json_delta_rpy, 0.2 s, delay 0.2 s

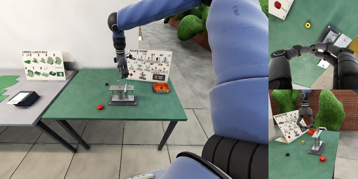R 763 -176 179, -1 0 -100, -100 -7 1, 14, tips 0 -21 157, 15 16 160, -15 15 159. Camera 135 -35 609, 69 -26 -67, -36 -93 0

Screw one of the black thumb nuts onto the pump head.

{"arm": {"position": {"x": -42.8, "y": -12.3, "z": 0.8}, "rotation": {"roll": -0.4, "pitch": 0.5, "yaw": 5.2}, "grip": 0.00}}
